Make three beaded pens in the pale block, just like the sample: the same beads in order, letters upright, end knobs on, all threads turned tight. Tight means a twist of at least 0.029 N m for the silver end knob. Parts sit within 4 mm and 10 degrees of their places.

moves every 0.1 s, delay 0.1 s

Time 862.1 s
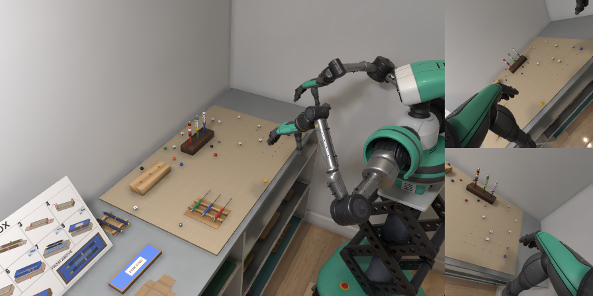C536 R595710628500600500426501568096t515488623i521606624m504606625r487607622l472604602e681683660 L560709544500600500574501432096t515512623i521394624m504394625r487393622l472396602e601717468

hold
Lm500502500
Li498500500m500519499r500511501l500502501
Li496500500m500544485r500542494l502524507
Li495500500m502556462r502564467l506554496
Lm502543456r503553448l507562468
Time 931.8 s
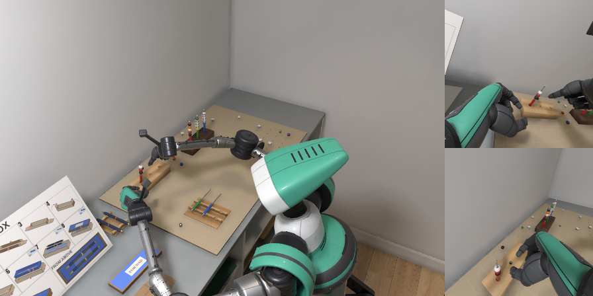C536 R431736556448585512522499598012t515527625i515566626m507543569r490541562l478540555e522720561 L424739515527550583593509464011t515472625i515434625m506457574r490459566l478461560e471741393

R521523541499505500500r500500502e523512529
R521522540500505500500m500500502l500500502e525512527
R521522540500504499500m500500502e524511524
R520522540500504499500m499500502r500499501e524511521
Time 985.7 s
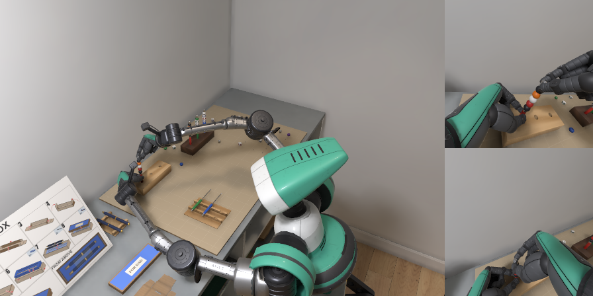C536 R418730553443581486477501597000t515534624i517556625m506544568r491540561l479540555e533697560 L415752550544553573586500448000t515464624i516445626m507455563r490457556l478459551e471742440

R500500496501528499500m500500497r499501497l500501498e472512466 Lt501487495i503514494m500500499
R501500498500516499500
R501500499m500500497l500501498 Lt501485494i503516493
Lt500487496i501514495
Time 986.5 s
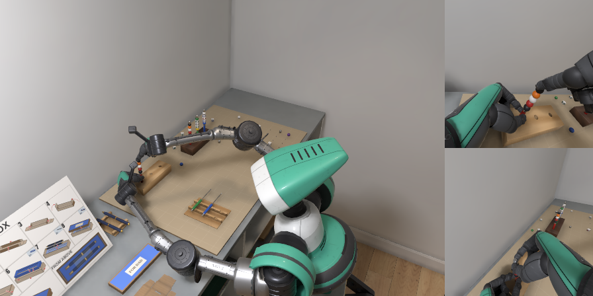C536 R418730552442581511519500598001t515534624i517556625m506544563r490541556l478541551e522699546 L415752550544553573586500448000t515464624i516445626m507455562r490457556l478459551e471742440

hold
R500499500500498500500t501506498i500495498r500501500
R500499500500495500500t499500500i500499500r500499500
R501499502500486500500t500499500i500501500
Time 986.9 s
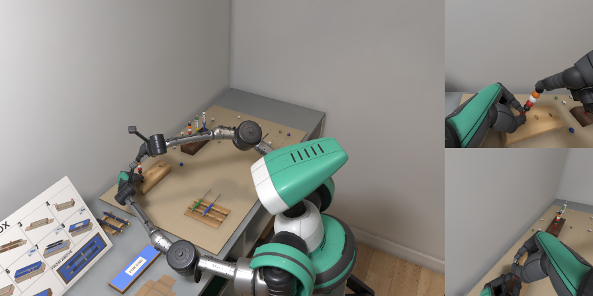C536 R418730552442581510517500599001t515534624i516556625m506545563r490543556l478542551e523699546 L415752550544553573586500448000t515464624i516445626m507455562r490457556l478459551e471742440

R501500503500472500500t500498500i500502500r500499500
R500500504500460499500t500498500i500502500 L501500500
R499500505499452499500t500498500i500503500e531512547
R499500504499451500500t500497500i500504500e525519540 L500500499
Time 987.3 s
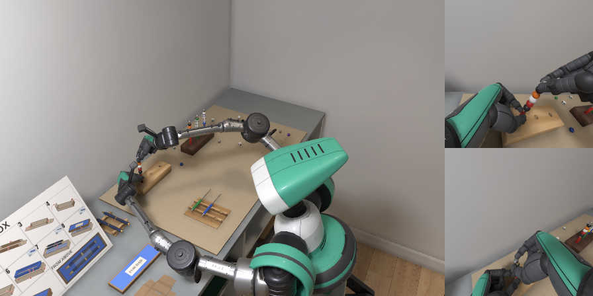C536 R417730552445582483471500596005t515531624i516559626m506545563r490542556l478542551e531699560 L415752550544553573586500448000t516464624i516445626m507455562r490457556l478459551e471742440

R498500503500455501500t500498500i499505500m500499504r500499502l500499503e513526529
R497499503500458501500t500499500r500499506
R497500503499462501500m500499508l501498506
R497500502499468501500
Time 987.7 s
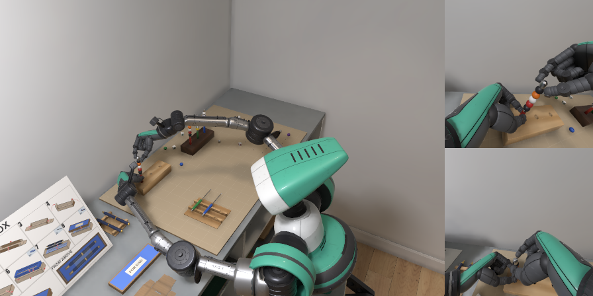C536 R417730552467582453418500558009t515529624i515564626m506544566r490541560l478541554e537709572 L415752550544553573586500448000t516464624i516445626m507455562r490457556l478459551e471742440

R498500500499480501500r500500502l500500503
Rm500500502r500500502l500500502 Lt501487495i503514495
Rm500500502r500500502l500500502
Rm500500502r500500502 Lt500488496i502513495
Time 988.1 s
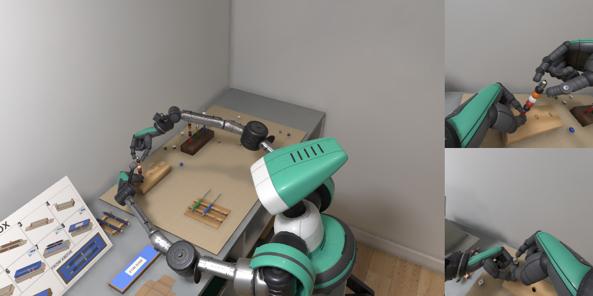C536 R417730552478581445407500537009t515529624i515564626m507543571r490541563l478540558e532716571 L415752550544553573586500448000t516464624i517445626m507455562r490457556l478459551e471742440

Rt500502500i500497500m500500503r500500503
R500499500t500504500i500494500
R499498499501501500500 Li502512496
Rt500504500i501494500
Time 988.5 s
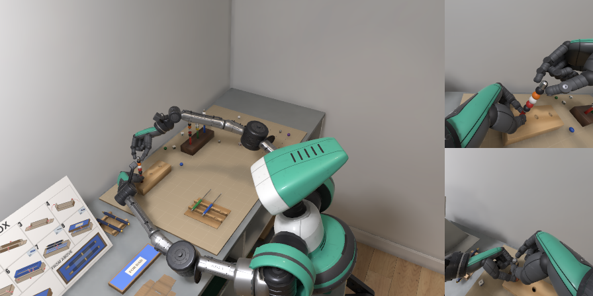C536 R417730552478581445407500537005t515532624i515560626m507543574r490541566l478540559e532716571 L415752550544553573586500448000t515464624i516445626m507455562r490457556l478459551e471742440

R500499499500501500500t500504500i501494500
R500500500500502500500t500499500i501494500
R500500500500505500500t500502499i500496498m500500499r500500499
R502500499500514500500t501507498i501493497m500500498r500500498l500500499e510488504 Le500499500
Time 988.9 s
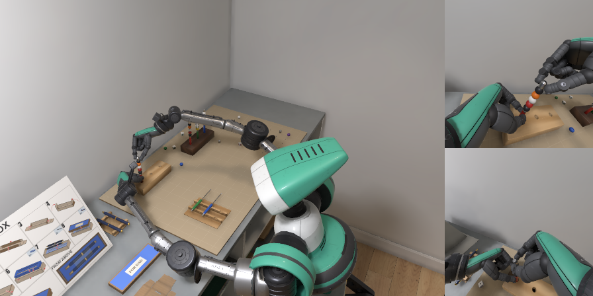C536 R417729552477581446408500540003t515532625i516556627m507543575r490541566l478540559e532715571 L415752550544553573586500448000t515464624i516445626m507455562r490457556l478459551e471742440

R503500499500524500500t502514496i502491496m500500497r500500497l501500497 Lt501486496i502514495
R504499497500533500500i502490496m500500497r500500497 Lt502484494i503516493
R503500496500538500500i502489496m500500497r500500497 Lt502486495i503514494
R502500495500540500500m500500497r500500497l500500498e494472477
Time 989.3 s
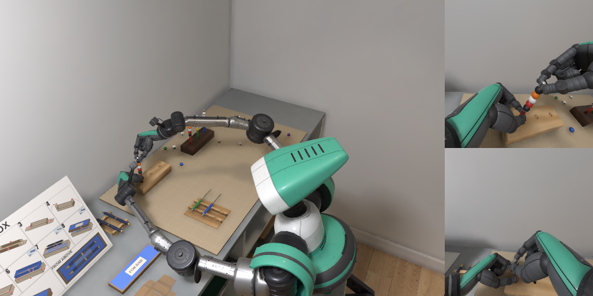C536 R417730552458581459431500572000t515534624i517556625m507543571r490540563l479540556e537708572 L415752550544553573586500448000t515464624i516445626m507455562r490457556l478459551e471742440

R502499496500542500500m500500497r500500497l500500498e485474467 Lt501488496i501513495
R501499496500543500500m500500497r500500497l500500498e476483460 Li501513495
R500499495500541500500m500500497r500500497l500501498e470491454
R500500495501535500500e471498455
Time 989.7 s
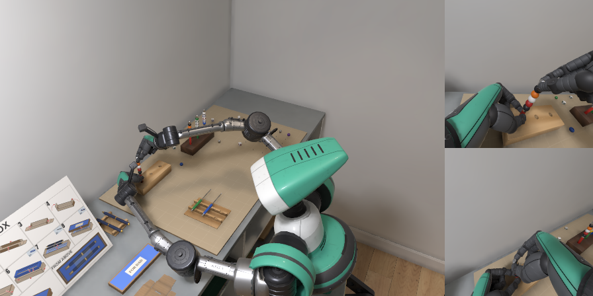C536 R417730552442581491485500599000t515534624i517556625m507543568r491540560l479540554e532698560 L415752550544553573585500448000t515463624i516444626m507455562r490457556l478459551e471742440

R501500496501528499500m500500497r500501498l500501498 Lt501488496i502515495
R501500498500516499500 Lt501485495i503518493
Lt502483494i504520492
R501500500500501500500m500501498r499501499l500501499 Lt502480492i504522490
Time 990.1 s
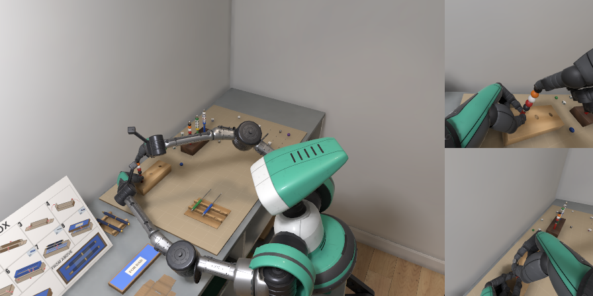C536 R417730551442581511518500598001t515534624i517556625m507544565r491541558l478541552e522699545 L415752550544552573586500448000t515463624i516445626m507455562r490457556l478459551e471742440

Lt503478491i505525488
Lt503476490i506527487
Rm500501499r500501499 Li505526487
hold
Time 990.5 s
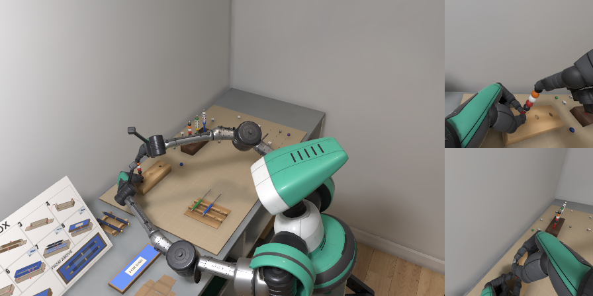C536 R417730551442581511519500598001t515534624i517556625m507545563r490542557l478542551e522699545 L415752550544553573586500448000t516463624i516445626m507455562r490457556l478459551e471742440

R500499500500499500500t501506498i500495498
R500499500500496500500t499500500i500499500m500499500r500499500
R500500502500486500500t500499500i500501500
R501500504500472500500t500498500i500501500
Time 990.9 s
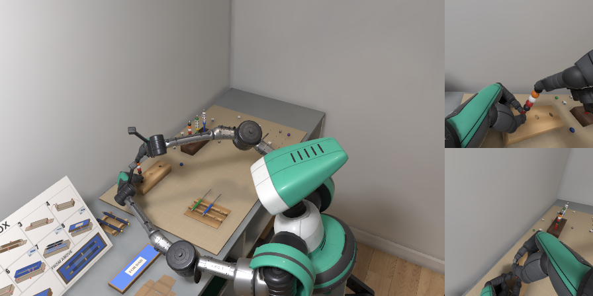C536 R417730551442581508513499599003t514533624i516557626m507545563r490542556l478542551e523698545 L415752550544552573586500448000t516463624i516445626m507455562r490457556l478459551e471742440

R501500506499460500500t500498500i500502500e532501549
R500499505499452499500t500497500i500503500e533511549 Lt502479492i504522490
R499499504500451499500t500496500i499507500m500500502r500499502l500499503e525520541 Lt501486495i503515494
R497500504500455500500t501498500i499506500m500499507r500499506e514527530 Lt501489497i502512496
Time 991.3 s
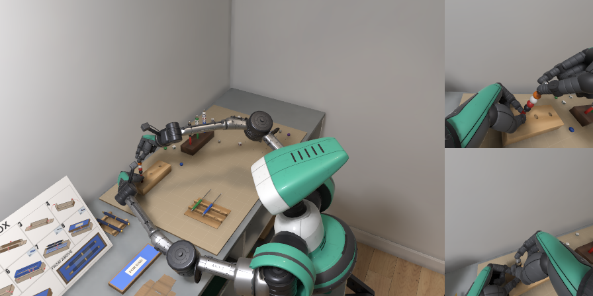C536 R417730552449582473454500589006t514530624i516559626m507544563r490541556l478542551e534700564 L415752550544553573586500448000t515463624i517446626m507455562r490457556l478459551e471742440

R496499504499458501500t501500500m500499505l501498506e502528518 Lt501489496
R497499504499462501500
R497499503499467501500m500499504r500500502l500500503
R498500501499480501500r500500502l500500502
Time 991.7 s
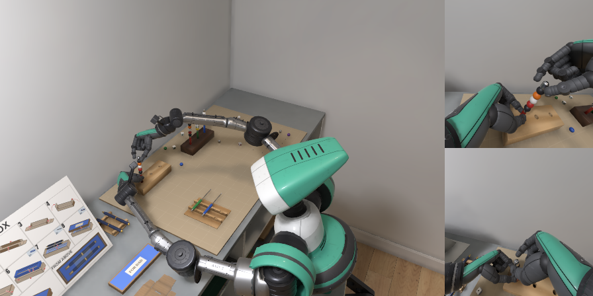C536 R417730552473581449412501548009t515529624i515564626m507543568r490540562l479540557e535711572 L415752550544553573586500448000t515464624i516445626m507455562r490457556l478459551e471742440

R500500500500493501500r500500502
R501499499m499500502r500500502 Lt501487496i502514495
Rr500500502l500500501 Lt501488496i502512495
Rm500501502l500499501
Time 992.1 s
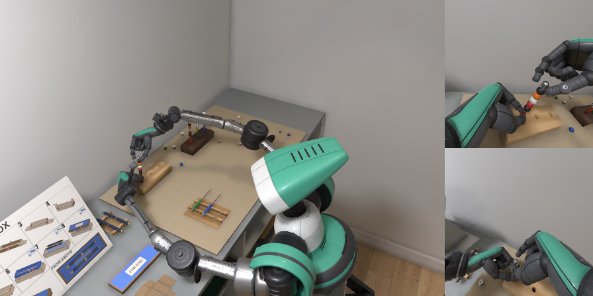C536 R417730552479581446407500537009t515529624i515565626m506542572r490540565l478540559e532715570 L415752550544553573586500448000t515464624i516445626m507455562r490457556l478459551e471742440

R502499501
R504498501m500501501
Rm500501501
hold
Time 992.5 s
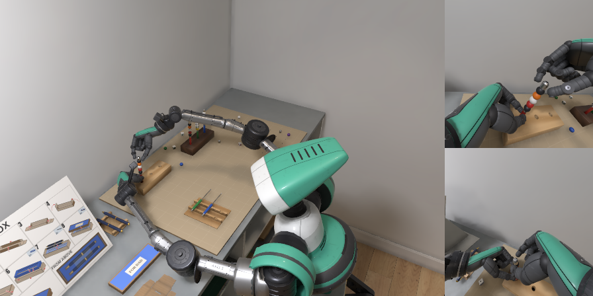C536 R418730552478581446407500537009t515529624i515565626m507543574r490540566l478539560e533714571 L415752550544553573586500448000t515464624i516445626m507455562r490457556l478459551e471742440

hold
hold
hold
Rt500504500i500494500
R501500499500501500500
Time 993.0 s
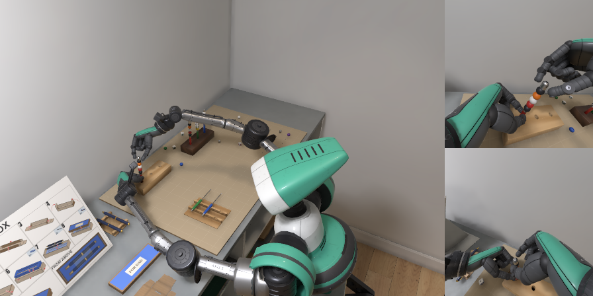C536 R418730552478581446407500537010t515529624i515565626m507544574r490540566l478539560e533714571 L415752550544553573586500448000t515464624i516445626m507455562r490457556l478459551e471742440

Rt500504500i501493500
R500499499499501500500t500504500i501493500
R500499500500502500500t500504500i501493499
R500500500500504500500t500501500i500496499
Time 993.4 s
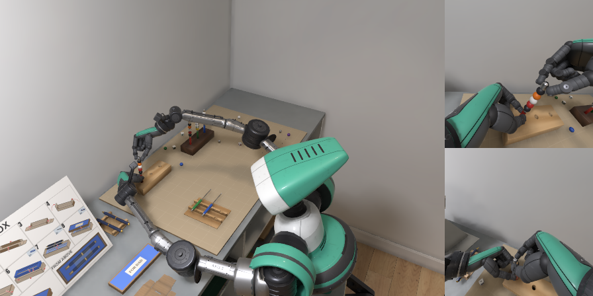C536 R418730552478581446408500538003t515533624i516558626m507544574r490540566l478539560e534714572 L415752550544553573586500448000t515464624i516445626m507455562r490457556l478459551e471742440

R502500499500513500500t500505498i501493497m500500499r500500499l501500499
R503500498500524500500t501510496i502490496m500500497r500500497l501501497
R504499497500532500500t501512496i502489496e513473497 Lt502486495i502513495
R503499496500537500500t502512496i502489496m500500497r500500497 Lt502488496i502512496
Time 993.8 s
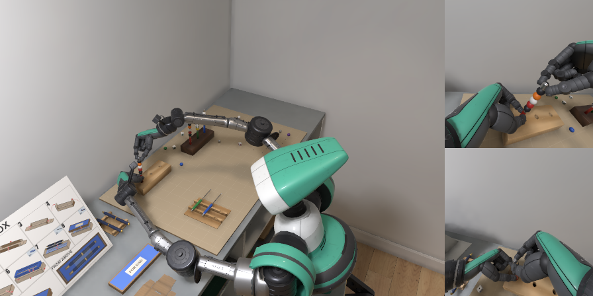C536 R418730552468581451417500556001t515534624i516556626m507544573r490540565l479539558e537711573 L415752550544553573585500448000t515464624i516446625m507455562r490457556l478459551e471742440

R502499495500540500500m500500497r500500497l501500498
R502499496500542500500t502511497m500500497l500500498
R502499496501543500500m500500497r500500497l500500498e476481460
R501499495501542500500m500500497r500500497l500500498e471486452
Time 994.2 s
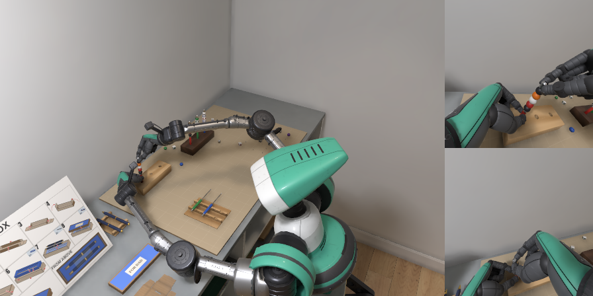C536 R418730552446581477461501592000t515535624i516556626m507544569r490540561l479540555e536700565 L415752550544553573586500448000t515464624i516445626m507455562r490457556l478459551e471742440

R500499495500536500500
R500499496500529500500m500500497r500501497l500501498
R501500498500517499500
Rt503511497m500500497l500501498
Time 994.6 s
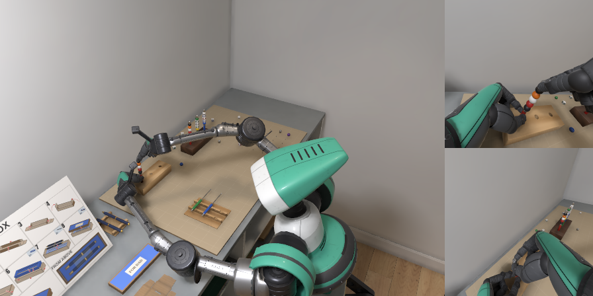C536 R418730551441580508514501599001t515534624i516556626m507544566r490540558l479540553e525697547 L415752550544552573586500448000t515464624i516445626m507455562r490457556l478459551e471742440

R501499499t502510497i501490497m500501498r499501499
Rt502506498i501494498r499502499l500501499
Rt501504499i501496499r500501500
R500499500500497500500t500501500i500498500m500499501
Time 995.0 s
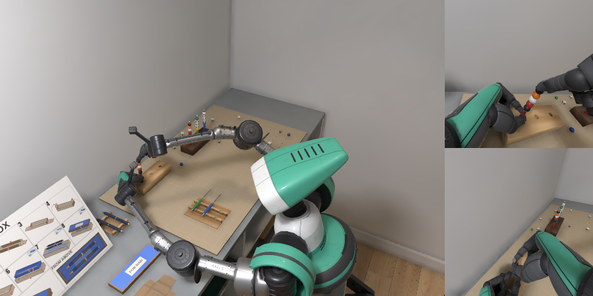C536 R418730551442581511519500598001t515534624i516556626m507545563r490542556l478541551e523698545 L415752550544553573586500448000t515464624i516445626m507455562r490457556l478459551e471742440

R500499501500492500500t500499500i500500499r501499500l500499501
R501499503500479500500t500499500i500501500r500499500
R501500505500465500500t500499499i500502499e530497544
R500500506500455500500t500498500i500502500e534506550
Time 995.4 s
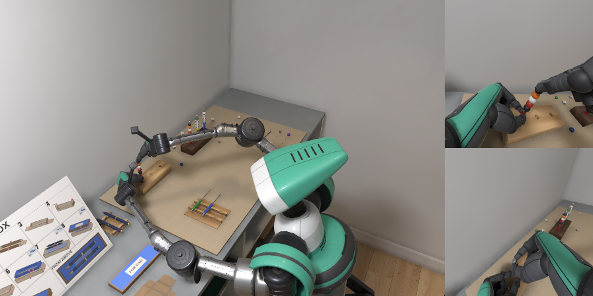C536 R418730551442581502503500600003t515532624i516557626m507544564r491541557l478541552e527697551 L415752550544552573586500448000t515464624i516445626m507455562r490457556l478459551e471742440

R499500505500450500500t500496500i499506500m500500501r500500502l501500501e529518547
R498500504500453500500i499506500m500498503e519525536
R497500504499457501500t500499500m500500507r500499506l501499505e507528524
R497499504499460501500r500499504
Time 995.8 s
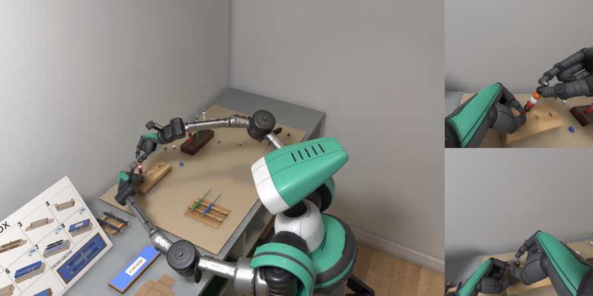C536 R418730552454582465440500580009t515529624i516562626m507543565r490541558l478541553e538703569 L415752550544553573586500448000t515464624i516445626m507455562r490457556l478459551e471742440

R497499503500464501500m499500504l500499503
R498500502500474501500m499500502r500500502l500500502 Lt501487496i502514495
R499501500499487501500i500499500m499500502r500500502l500500502 Lt501488496i502513495
Rm500500502
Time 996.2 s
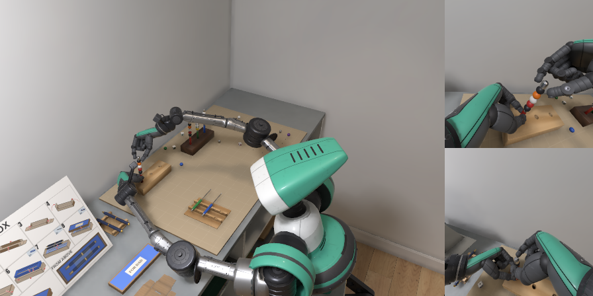C536 R418730552477581447408500540009t515530624i515565626m506543572r490540562l478539557e534714572 L415752550544553573586500448000t515464624i516445626m507455562r490457556l478459551e471742440

R501499500r500500502l500500502 Li502512495
Rm500501502r500500502
Rm500501501
Rt500502500i500496500
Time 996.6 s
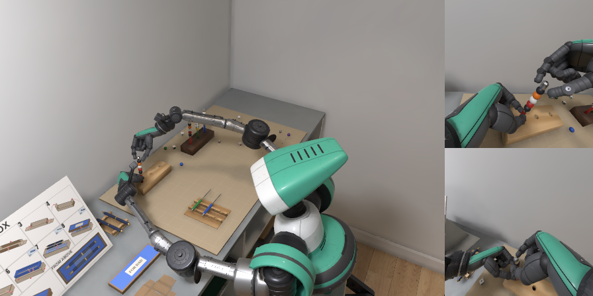C536 R418730552478581445407500537009t515530624i515564626m506543574r490540565l478539559e534714572 L415752550544553573586500448000t515464624i516446626m507455562r490457556l478459551e471742440

R499499501t500504500i501494500
R499498501500501499500
R500498500500502499500t500504500i501494500
R500498500501504500500t499503500i500494500
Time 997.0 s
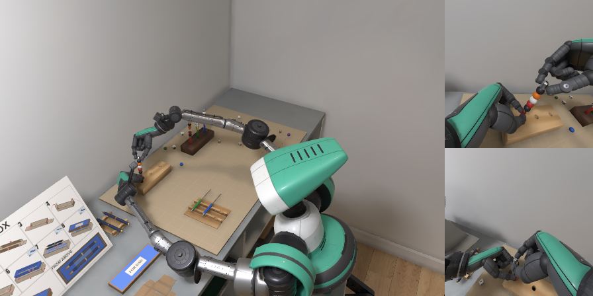C536 R418730552478581445407501538003t515533624i516559626m506544574r490540566l478539560e533714571 L415752550544553573586500448000t515464624i516446626m507455562r490457556l478459551e471742440

R501499500501513501500t500501500i500499499
R503500499500524500500t500503499i500495498
R504500497500532500500t501508497i501492496m500500497r500500498l501500498e514474498
R503500495500537500500t502511496i502488496r500500497e507468487
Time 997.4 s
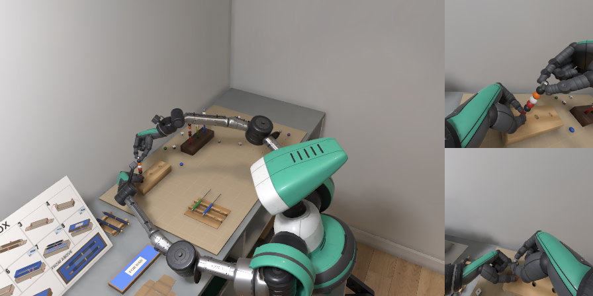C536 R418730553465581453420500560002t515533624i516557626m506544574r490540566l478539560e537710573 L415752550544553573585500448000t515464624i516446626m507455562r490457556l478459551e471742440

R503499495500541500500m500500497l501500497e496470477
R502499495500542500500t502511497m500500497r500500497e486476469
R501499495500543500500m500500497r500500497l500500498e477482460
R501499495500543500500m500500497l500500498e470490453
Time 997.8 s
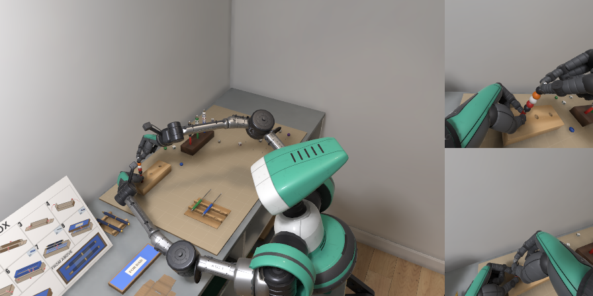C536 R418730552444581481468500595001t515534624i516556625m506544570r491540562l479539557e536698564 L415752550544553573585500448000t515464624i516445626m507455562r490457556l478459551e471742440

R501499495501537500500m500500497r500500497l500500498e468503458
R500499495500528499500e472510465
R501500497500516499500m500500497r500501497l500501498e483508478
R501500499500506500500
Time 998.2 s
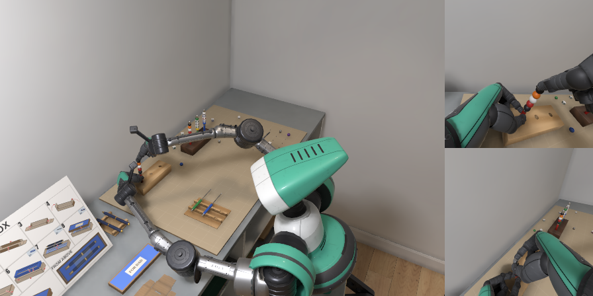C536 R418730551442581509516500599001t515534624i516556625m506544567r491540559l479540554e524698548 L415752550544552573585500448000t515464624i516445626m507455562r490457556l478459551e471742440

Rm500500497l500501498
Rm500500497r499501499l500501498 Lt502486495i503515494
Rt502508498i501492497m500500498 Lt501489497i502512496
R501499499500497500500t500503499i500497499m500500501r500501500l500500501
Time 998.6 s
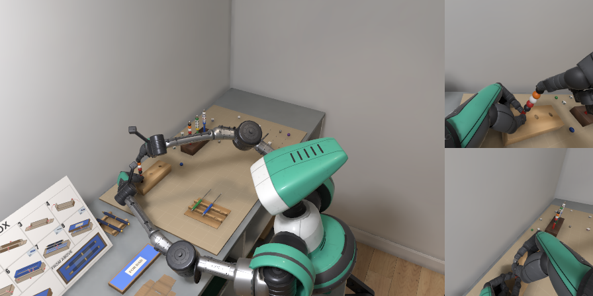C536 R418730552442581511519500598001t515534624i516556625m506544563r490541557l478541552e523699546 L415752550544553573586500448000t515464624i517445626m507455562r490457556l478459551e471742440

R501500500500492500500t500499500i500501500r501499501
R500500503500479500500t500499500i500501500m500500502
R500500505500465499500t500498500i500502500
R500500506500455499500t500498500i500502500e532507549
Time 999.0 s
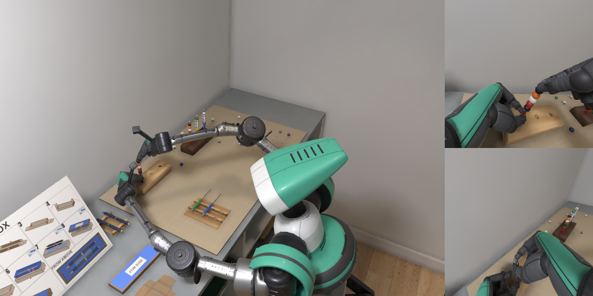C536 R418730551442581498496500600003t515533624i516558626m506544565r491540558l478541553e526698552 L415752550544552573586500448000t515464624i516445626m507455562r490457556l478459551e471742440

R499501505499450500500t500496500i499504500e531516546
R499500504499453500500t500498500i499505500m500500501r500500501l500499501e519523535
R498500504500457501500m500499503r499500502l500500502e507526523
R496500504500460501500m500498504r499500504l500500503
